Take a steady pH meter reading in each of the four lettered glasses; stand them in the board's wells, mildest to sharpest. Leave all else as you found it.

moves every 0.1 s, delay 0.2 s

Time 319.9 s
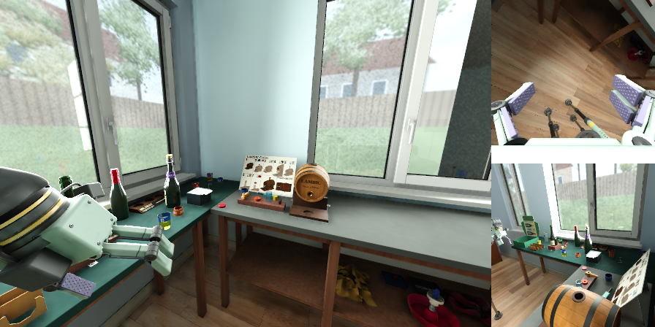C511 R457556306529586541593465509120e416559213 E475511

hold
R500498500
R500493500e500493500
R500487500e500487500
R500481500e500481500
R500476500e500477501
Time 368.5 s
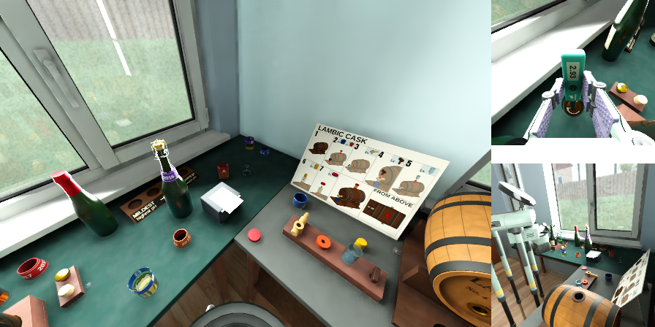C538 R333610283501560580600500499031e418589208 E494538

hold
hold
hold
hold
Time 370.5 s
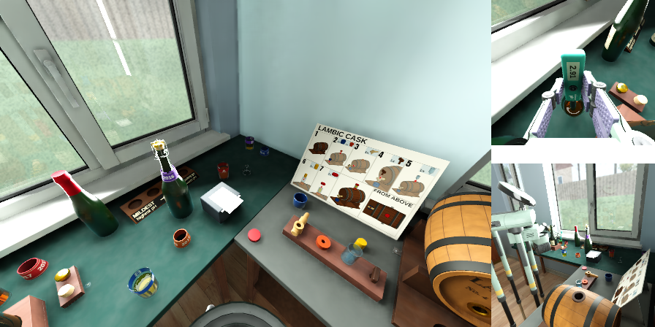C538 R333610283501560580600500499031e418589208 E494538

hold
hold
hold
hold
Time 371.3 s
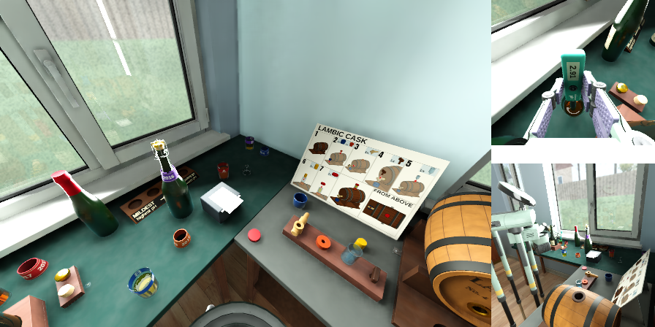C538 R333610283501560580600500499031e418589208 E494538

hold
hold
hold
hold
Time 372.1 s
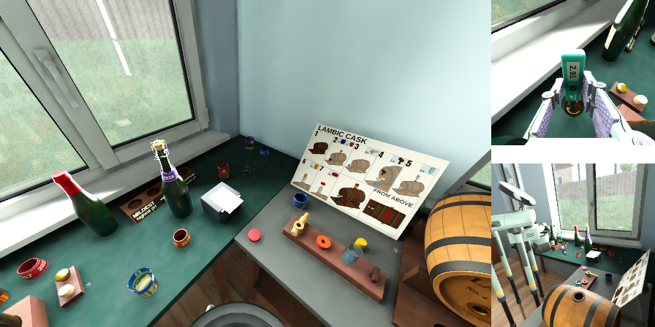C538 R333610283501560580600500499031e418589208 E494538

hold
hold
hold
hold
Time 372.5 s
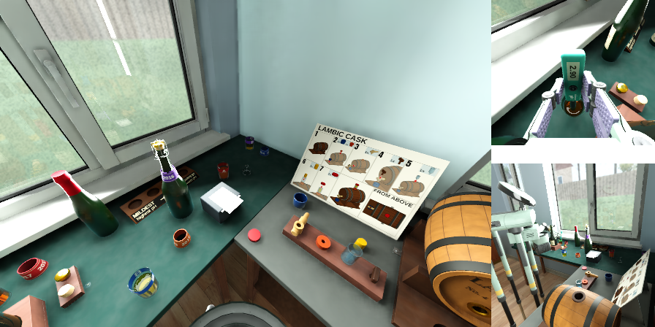C538 R333610283501560580600500499031e418589208 E494538

hold
hold
hold
hold
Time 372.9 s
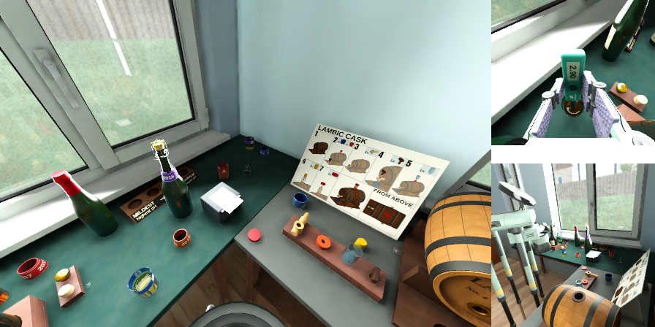C538 R333610283501560580600500499031e418589208 E494538

hold
hold
hold
hold
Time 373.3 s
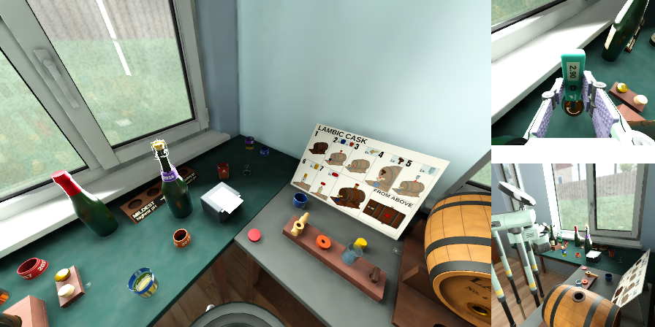C538 R333610283501560580600500499031e418589208 E494538

hold
hold
hold
hold
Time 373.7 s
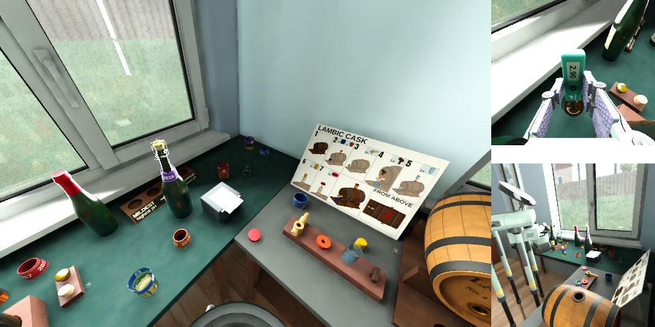C538 R333610283501560580600500499031e418589208 E494538

hold
hold
hold
hold
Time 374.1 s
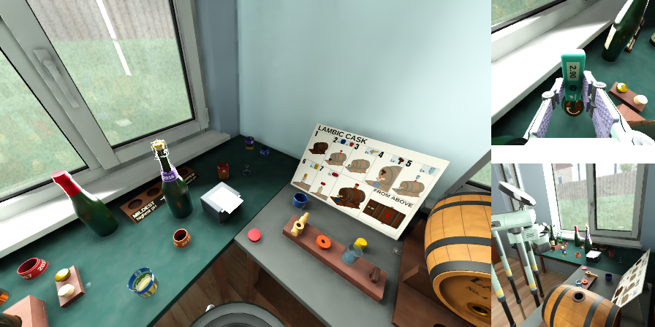C538 R333610283501560580600500499031e418589208 E494538

hold
hold
hold
hold
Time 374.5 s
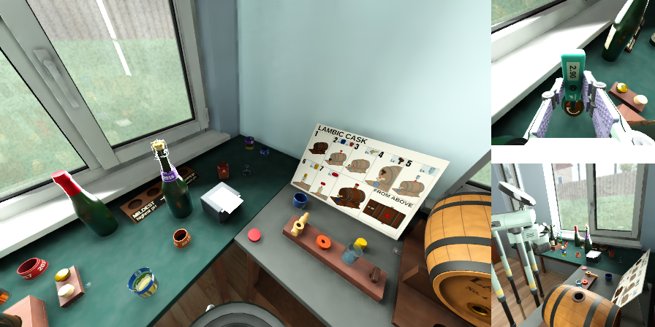C538 R333610283501560580600500499031e418589208 E494538

hold
hold
hold
hold
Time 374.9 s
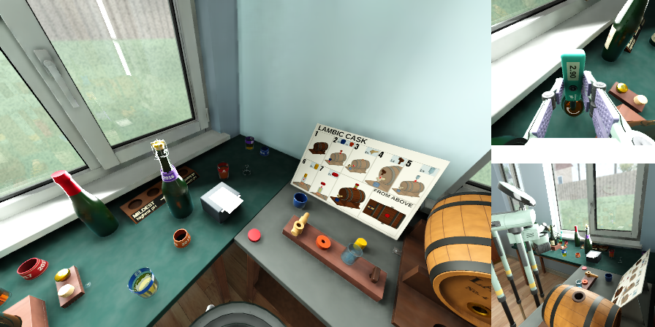C538 R333610283501560580600500499031e418589208 E494538

hold
hold
R500487500
R500472500
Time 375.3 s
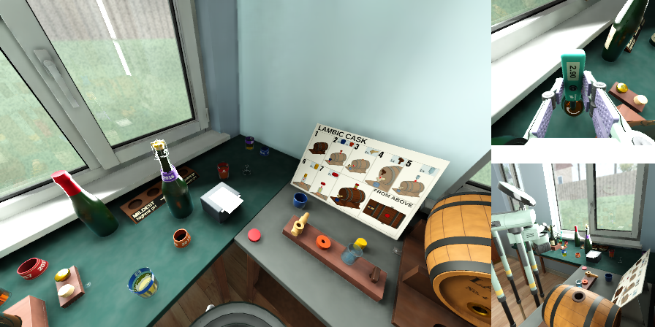C538 R333610283501560580600500499031e418589208 E494538

R500455501
R501449502
R507447507
R514449513
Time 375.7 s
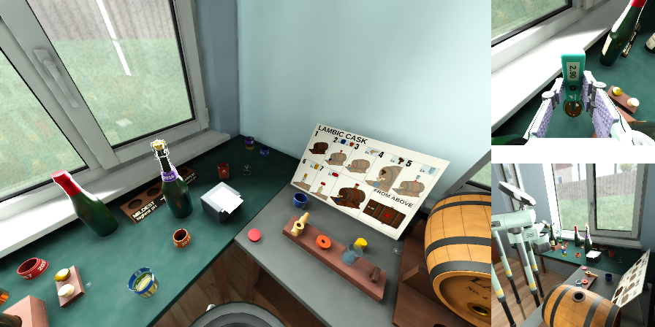C538 R333597283501560580600500499031e417580210 E494538

R521452519
R527458524
R532463530
R535469532
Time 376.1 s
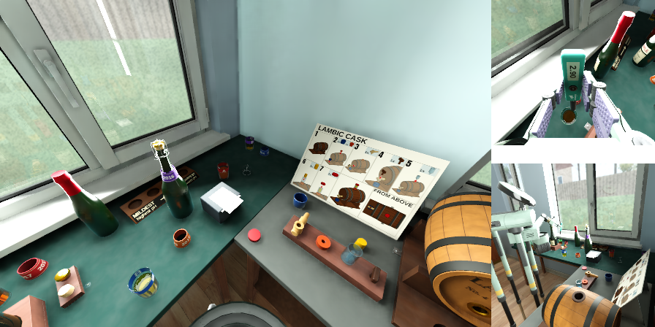C538 R340576289501561580600500499031e418571209 E494538

R536473533
R537476535
R539479537e503485499
R539482537
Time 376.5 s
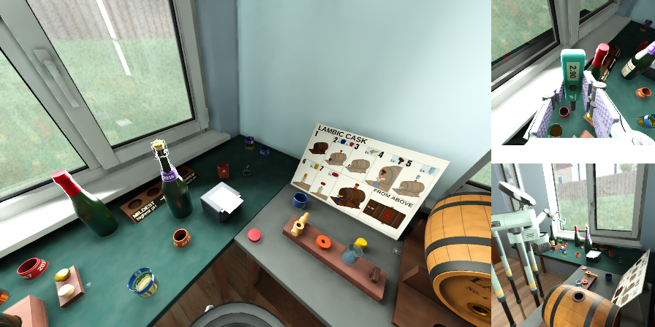C538 R353564301501561580600500499031e420568207 E494538

R539485536
R540486537
R541488538
R541490538
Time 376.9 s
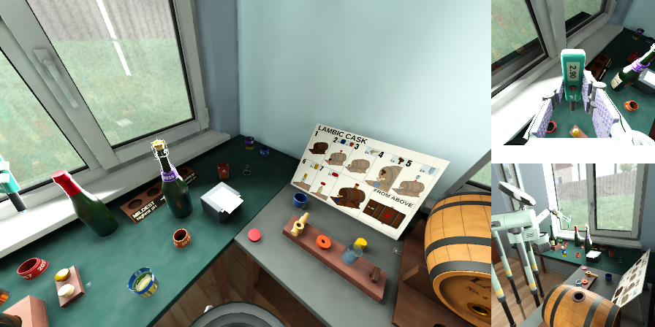C538 R372556319501560580600500499031e421560208 E494538

R541492538
R541494539
R540495537
R540496537
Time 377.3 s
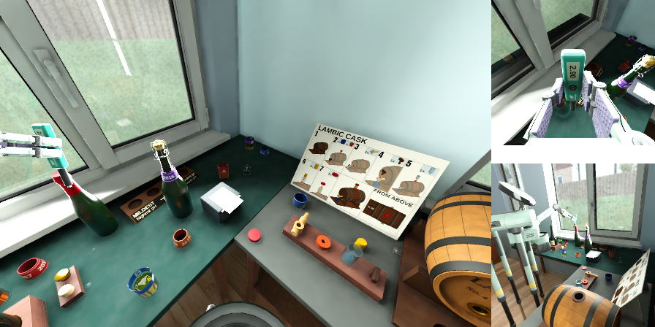C538 R387552333501561580600500499031e421555211 E494538

R541498538
R542500539e497488525
R542501538e492498529
R542502538e492500533
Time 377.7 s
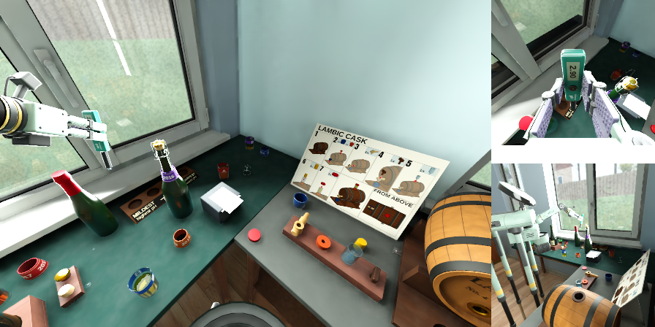C538 R404551349501561580600500499031e421548219 E494538

R541503537e493500535
R542505538e494501538
R543507538e494505542
R542509538e497503542
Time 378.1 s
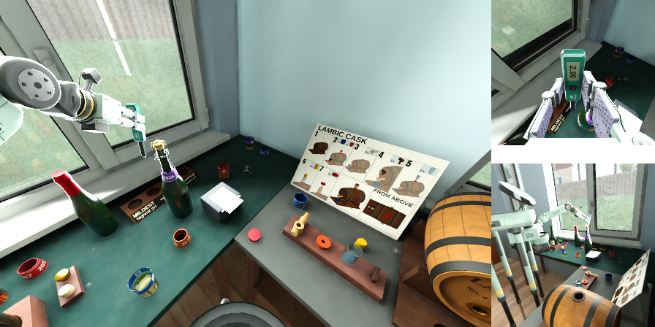C538 R421552365501561580600500499031e418547232 E494538

R540511536e498507543
R541512536e502503543
R542516536e506499543
R540517534e506505543
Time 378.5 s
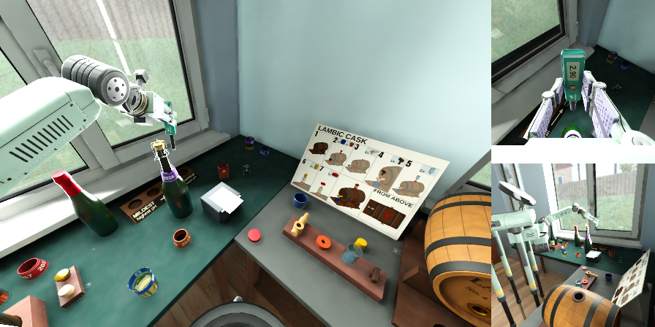C538 R441556384501560580600499499031e417549255 E494538

R540521533e507509544
R538525533e509506539
R535528530e511504536
R533533527
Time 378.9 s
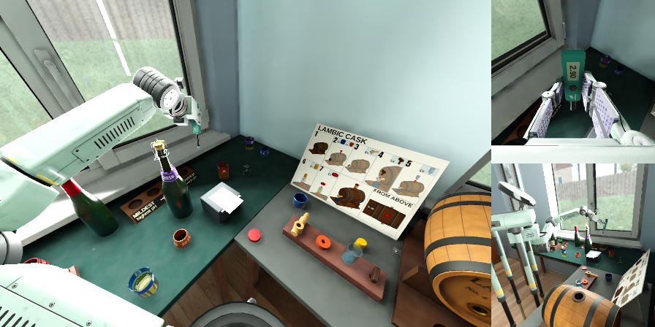C538 R459565398501561580600500499031e420551273 E494538

R528539523
R521540517
R513537510
R506531504
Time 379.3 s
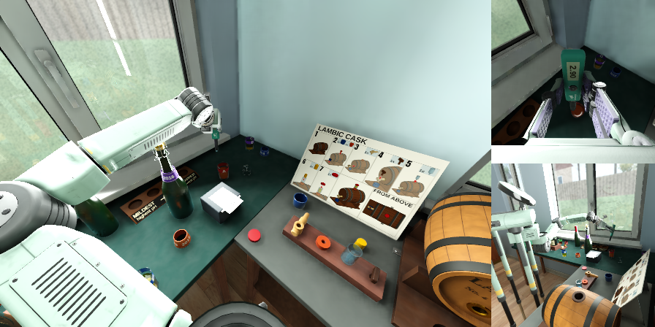C538 R471577408501560580600500499031e423553283 E494538

R501519501
hold
hold
hold
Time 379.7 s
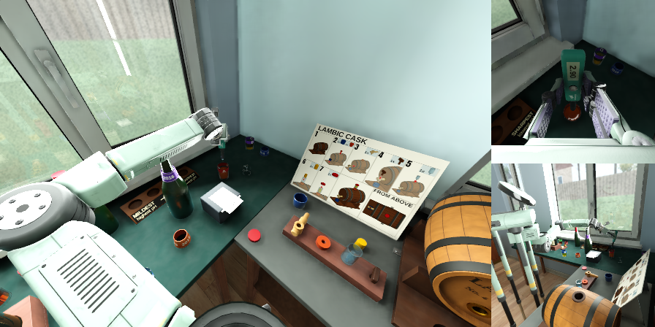C538 R474590411501560580600500499031e424559287 E494538

hold
hold
hold
hold
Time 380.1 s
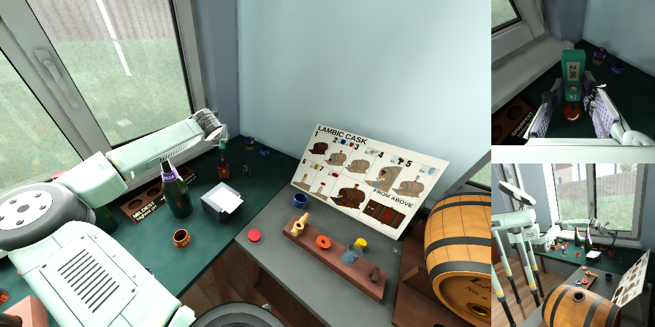C538 R474590411501560580600500499031e424559287 E494538

R498512498
R497526496
R497537497
R499539498
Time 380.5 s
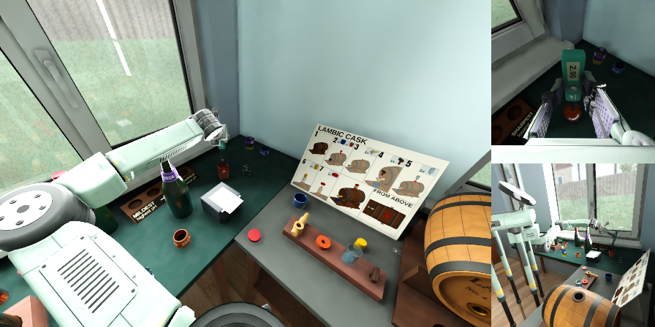C538 R474593411501560580600500499031e422562287 E494538

R500534499e497515500
R500526500e498511500
R500514500
hold
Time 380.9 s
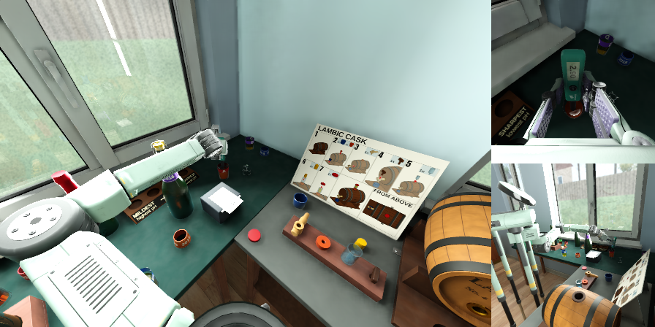C538 R473607410501560580600500499031e421568287 E494538

hold
hold
hold
hold
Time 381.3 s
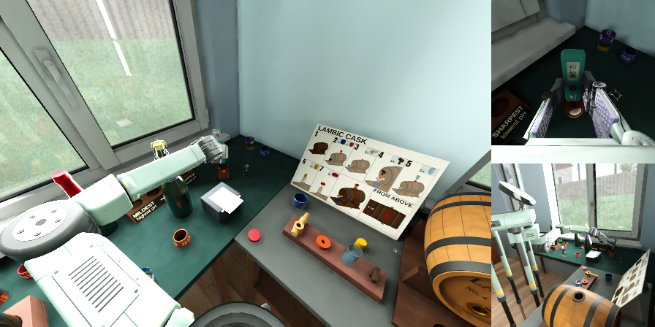C538 R473610410501560580600500499031e421570287 E494538

hold
hold
hold
hold
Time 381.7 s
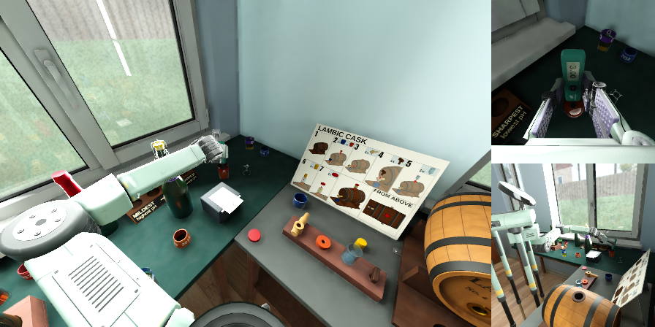C538 R473610410501560580600500499031e421570287 E494538

hold
hold
hold
hold
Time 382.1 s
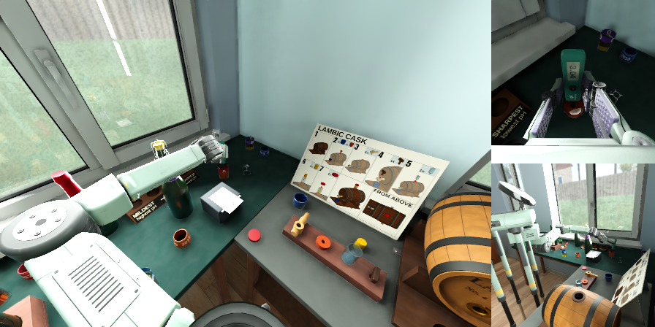C538 R473610410501560580600500499031e421570287 E494538

hold
hold
hold
hold
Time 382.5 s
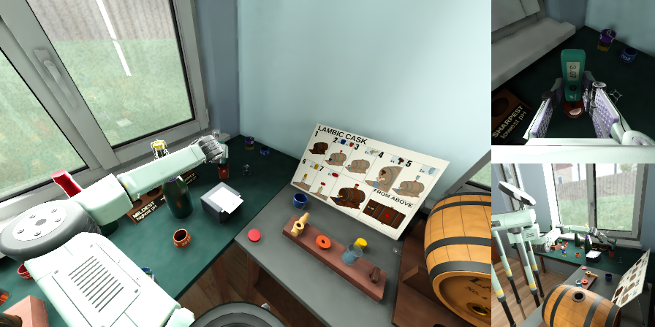C538 R473610410501560580600500499031e421570287 E494538

hold
hold
hold
hold
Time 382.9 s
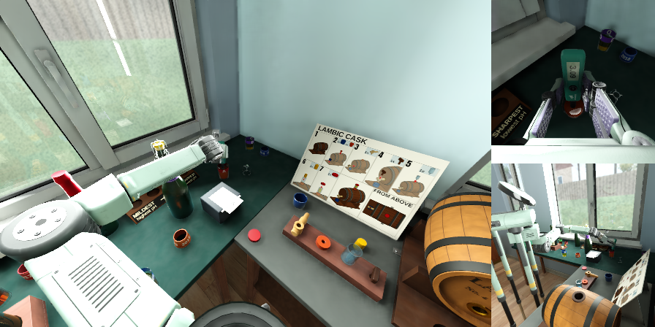C538 R473610410501560580600500499031e421570287 E494538

hold
hold
hold
hold
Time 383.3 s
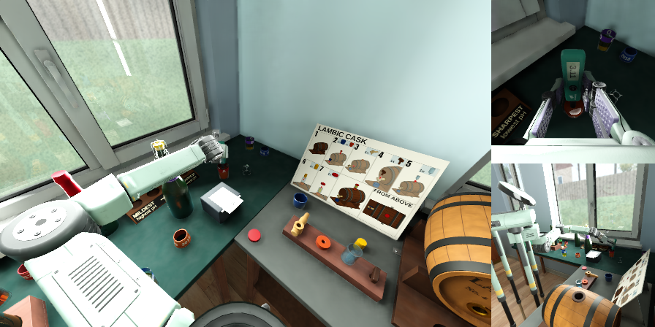C538 R473610410501560580600500499031e421570287 E494538

hold
hold
hold
hold
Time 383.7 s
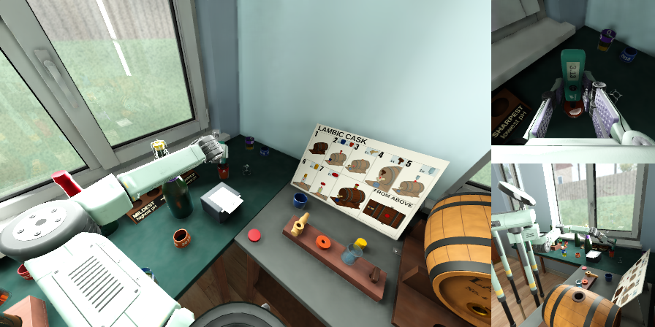C538 R473610410501560580600500499031e421570287 E494538

hold
hold
hold
hold
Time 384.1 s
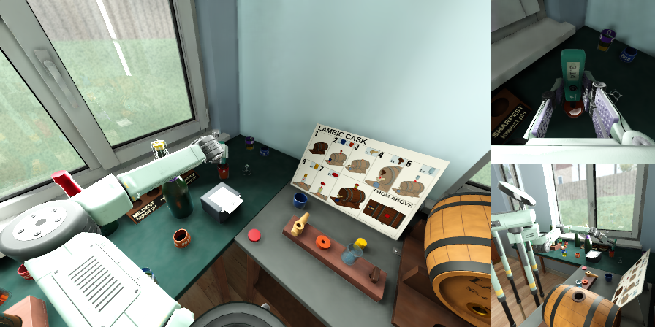C538 R473610410501560580600500499031e421570287 E494538

hold
hold
hold
hold
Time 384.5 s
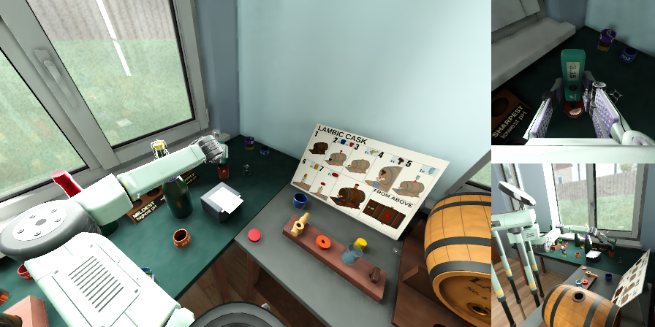C538 R473610410501560580600500499031e421570287 E494538

hold
hold
hold
hold
